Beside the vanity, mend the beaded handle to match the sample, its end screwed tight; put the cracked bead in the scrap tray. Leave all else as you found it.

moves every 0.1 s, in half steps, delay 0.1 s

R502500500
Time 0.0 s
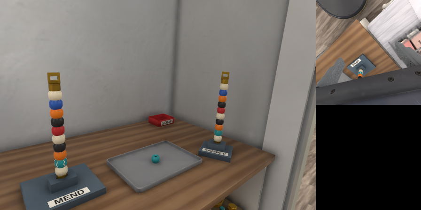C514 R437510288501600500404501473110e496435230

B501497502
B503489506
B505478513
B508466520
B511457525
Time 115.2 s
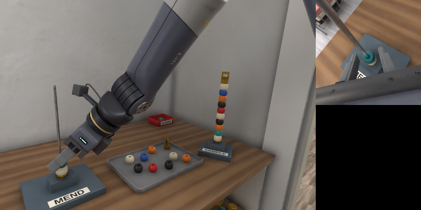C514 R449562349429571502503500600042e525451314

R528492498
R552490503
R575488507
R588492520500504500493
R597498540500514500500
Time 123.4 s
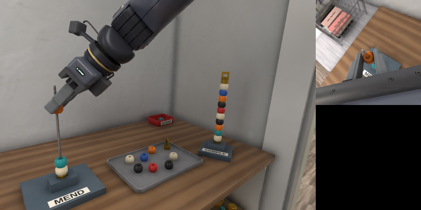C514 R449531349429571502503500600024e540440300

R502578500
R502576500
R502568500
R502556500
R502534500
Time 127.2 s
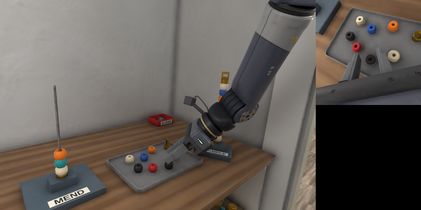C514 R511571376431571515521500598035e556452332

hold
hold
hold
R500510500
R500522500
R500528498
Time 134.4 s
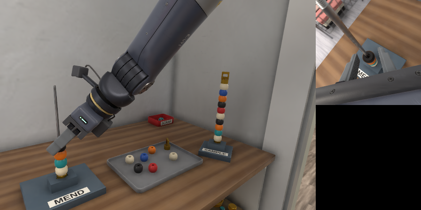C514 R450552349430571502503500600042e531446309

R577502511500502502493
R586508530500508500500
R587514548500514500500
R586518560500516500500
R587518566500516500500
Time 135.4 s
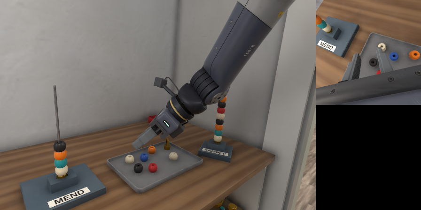C514 R493559372431571517524500597035e548446320

R584518563500518500500
R574526555500516498500
R555536540500512498500
R532538524
R515534511
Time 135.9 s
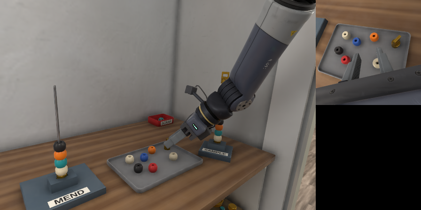C514 R513566388434571526537501593035e557451330

R502520502
hold
hold
hold
hold
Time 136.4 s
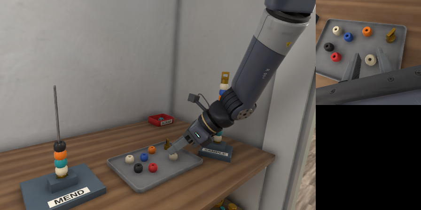C514 R515571389435571527538500592035e557454334

hold
R500498498
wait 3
R500510500
R500522498
R500528498
R502526498
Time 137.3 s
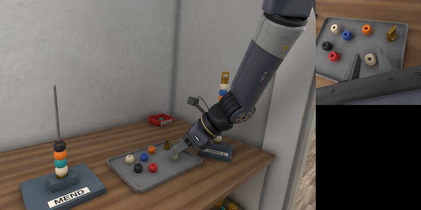C514 R514574389435571527538500592035e557456336

R502514500
hold
hold
R500498498500500500482
hold
R500500500
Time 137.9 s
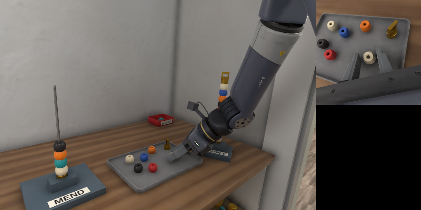C514 R514577389435571527538500592030e557458338

hold
R500496500
R500482500
R498462498502500500492
R485434489502498500500
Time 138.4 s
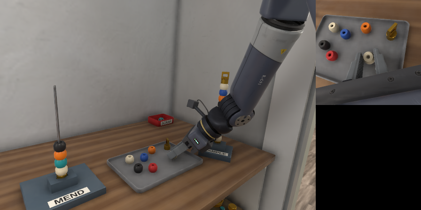C514 R514575389435571527538500592024e557457337

R470414478500494500500
R450412465500490500500
R433418456500486502500
R425422453500484502500
R427424453498484500500
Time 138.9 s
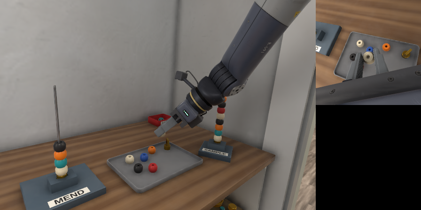C514 R502553381433571522530500595024e554445320

R427424453498484500500
R427424453500484502500
R427422453500484502500
R429424453500486500500
R427422453500486500500
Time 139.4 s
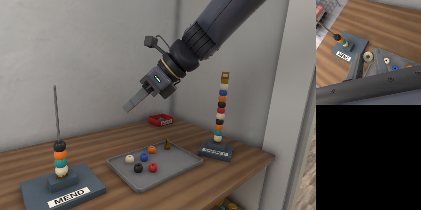C514 R482533369430571512517500599024e552439303

R427424453500484502500
R425432453500484502500
R422440449500486502500
R416458447
R416476449
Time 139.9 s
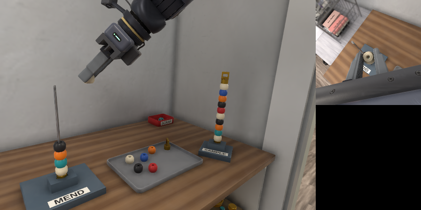C514 R461515356429571503504499600024e551437295

R437500462498498500500
R466512478
R487510493
R498502498
R502500500
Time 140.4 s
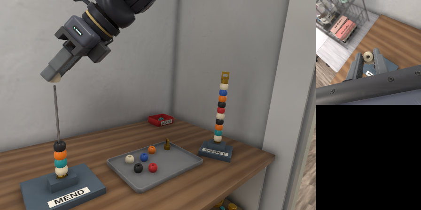C514 R448515349429571502503500600024e546438295

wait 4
R504500500
hold
hold
hold
R502504502
R502508502
R502512500
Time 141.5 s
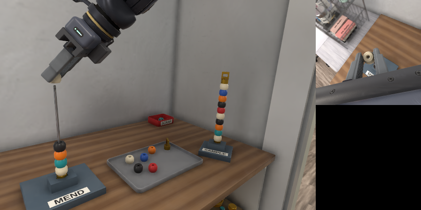C514 R449516349429571502503500600024e546438295

R502516500
R502530500
R502548500
R502562500
R502572500
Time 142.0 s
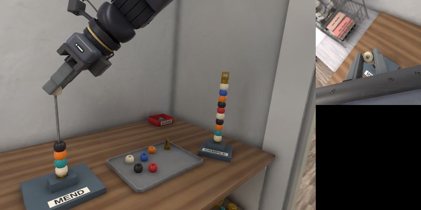C514 R449523349429571502503500600024e543439297

R502578500
R502576500
R502566500
R502552500
R502532500
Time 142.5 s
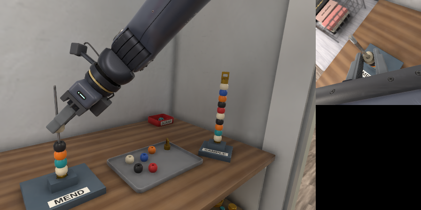C514 R449543349429571502503500600024e535443305

R502516500
R502506500
hold
hold
R502500500500500500518
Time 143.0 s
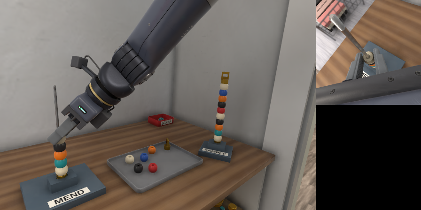C514 R449548349429571502503500600024e533445307

hold
hold
hold
hold
hold
R510498499
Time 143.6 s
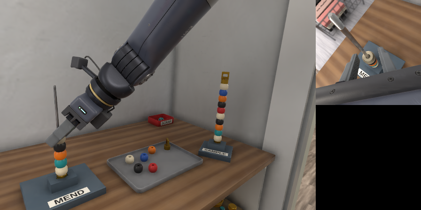C514 R449548349429571502503500600042e533445307

R526498498
R548500501
R573504505
R585512518500502500493
R590524534
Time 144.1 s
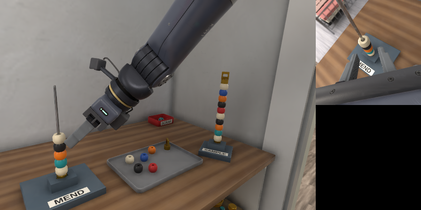C514 R461548350429571502503500600041e537443307

R589532546500504500500
R590536552
R590538554500504500500
R588538554
R584542551500504498500
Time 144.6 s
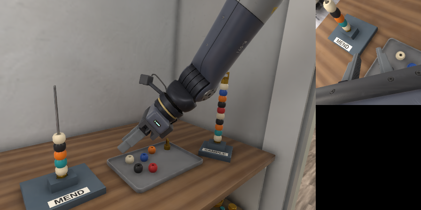C514 R485557363429570504506500600035e545445316

R577550547
R558550534
R531546518502502500500
R508532503
hold
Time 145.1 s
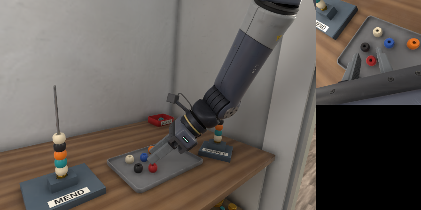C514 R499569371429570506508500600035e550452330

hold
hold
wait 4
R500510498
R500522498
R500528500
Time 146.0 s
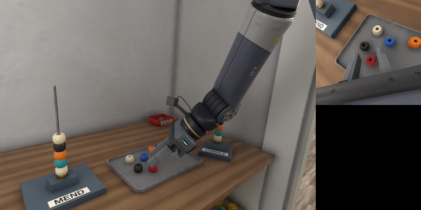C514 R499571371429570506508500600035e550454332

R502526500
R502516500
hold
hold
R502498498500500500482
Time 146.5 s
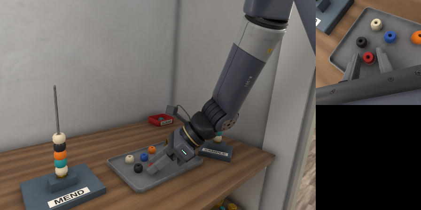C514 R499577371429570506508500600035e549457336

hold
hold
hold
R500496500
R500482500500500500492
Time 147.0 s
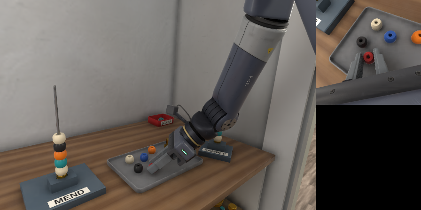C514 R499576371429570506508500600024e549457336

R498462498
R489434493
R477412487
R461404481500498500500
R446406474500496500500
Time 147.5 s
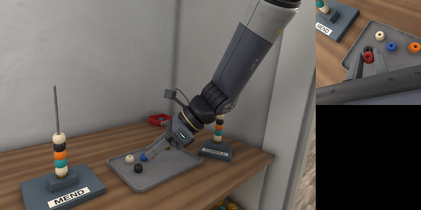C514 R497563370429571506508500600024e550449325

R440410472
R440410472498498502500
R440408472498496502500
R440410470
R440410472500498500500
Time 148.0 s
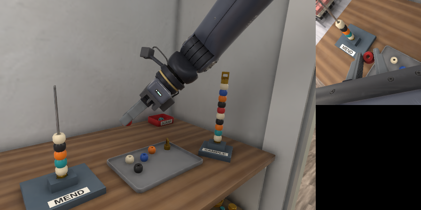C514 R481539363429571504505500600024e550440305

R438410472500498500500
R434416468500498502500
R427426465500496502500
R419450463
R417474463
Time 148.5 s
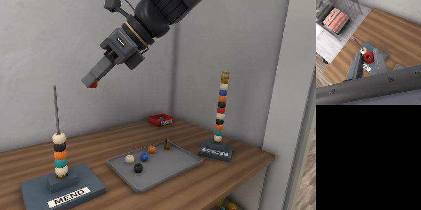C514 R465518356429571503504500600024e551437294

R436498472
R465512484
R487510493
R500502498
hold
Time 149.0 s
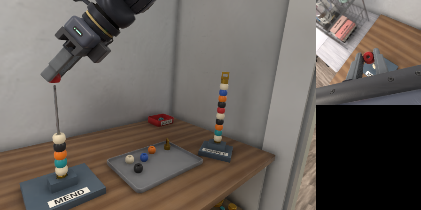C514 R448515349429571502503500600024e546438295

hold
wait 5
R502504500
R502510500
R502514500
R502518500
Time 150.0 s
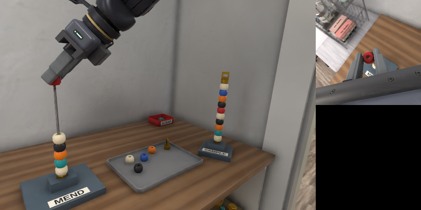C514 R449517349429571502503500600024e546438295

R502534500
R502554500
R502572500
R502582500
R502578500
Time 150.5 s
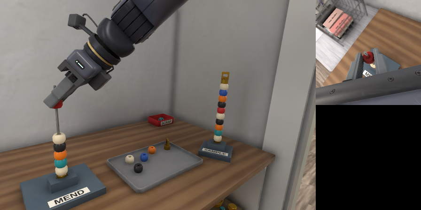C514 R449530349429571502502500600024e541440299

R502564500
R502540500
R502520500
R502506500
hold
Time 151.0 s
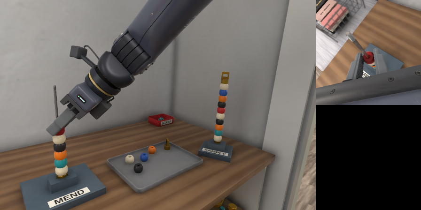C514 R449543349429571502503500600024e535443305

hold
R502500500500500500518
hold
hold
hold
hold
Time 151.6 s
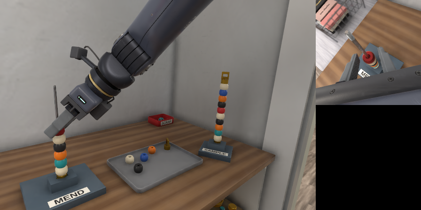C514 R449543349429571502503500600042e535443305

hold
R508498499
R522500499
R544502501
R564504504
R575512515500502500493
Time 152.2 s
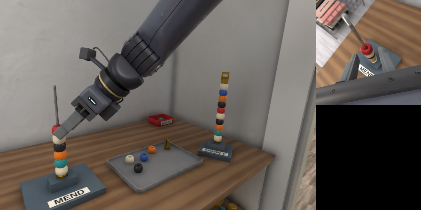C514 R455543349429571502503500600042e537442304

R576528531
R573542545500504500500
R572550551
R570550553500504498500
R572552553500504498500
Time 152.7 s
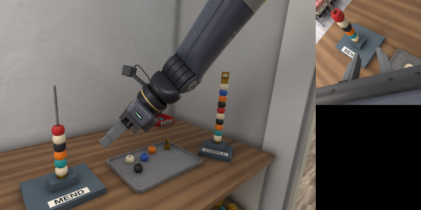C514 R473551358429570504505500600035e542443311

R565556550500504500500
R555560542500504500500
R540558529
R519546515
R506526504
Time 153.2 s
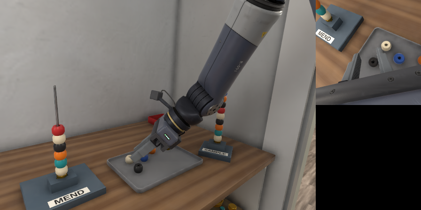C514 R489568370429570505508500600035e545451327

R502510500
hold
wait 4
R500498498
hold
hold
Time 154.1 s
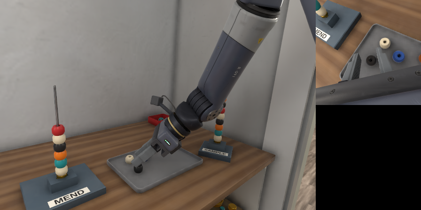C514 R489571370429571506508500600035e544454330

hold
R502510500
R502522500
R502528500
R502524500
R502514500
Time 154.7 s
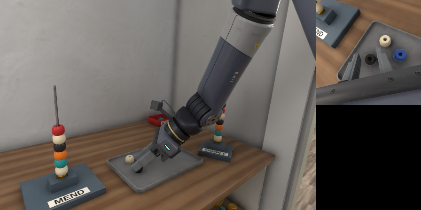C514 R489574370429571506508500600035e543456333

R502504500
hold
R502500498500500500482
hold
hold
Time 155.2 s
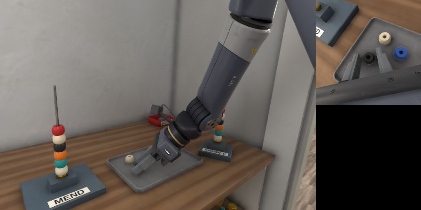C514 R489577370429571506508500600030e543457335

hold
R500496500
R500482500500500500492
R500464498
R496438494
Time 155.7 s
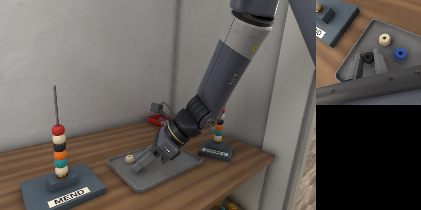C514 R489574370430571506508500600024e543456334

R485414491
R471404484500498500500
R460406477
R456408475500496502500
R456408475
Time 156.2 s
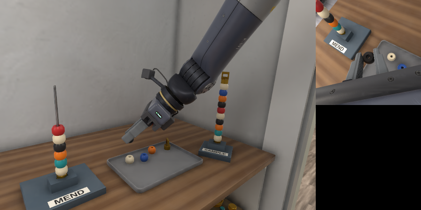C514 R482551366430571505507500600024e546445316

R454408475500498500500
R454408473500498500500
R454406473500496502500
R454410473
R446414470498496500500
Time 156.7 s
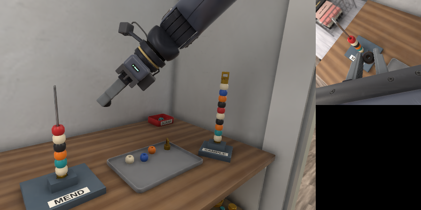C514 R470526360429571503504500600024e549438300

R438428466
R425450461
R423476461500500502500
R444500472
R469512484
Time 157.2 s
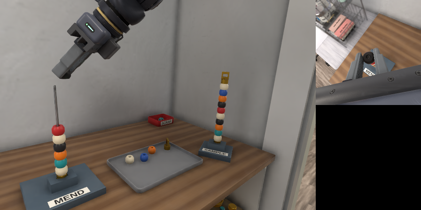C514 R451513350429571502503500600024e548437294

R489510493
hold
hold
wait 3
R502500502
hold
